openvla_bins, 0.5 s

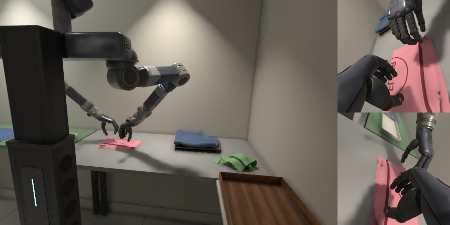R -273 162 1182, -14 95 27, -85 -25 45, 39, tips 15 20 125, 21 74 125, 4 74 125, -13 74 122, -28 77 109. L -395 139 1280, 12 97 23, -97 16 -16, 40, tips 14 -19 124, 21 -74 125, 4 -74 125, -13 -74 122, -28 -77 109. Base. Camera 1259, 2 -98 -21

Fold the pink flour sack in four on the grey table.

92 136 140 121 88 102 117 128 126 128 128 129 128 128 130 128 128 130 128 127 129 128 166 135 150 127 172 156 119 129 130 128 128 126 128 128 127 128 128 126 128 128 126 128 128 128 128
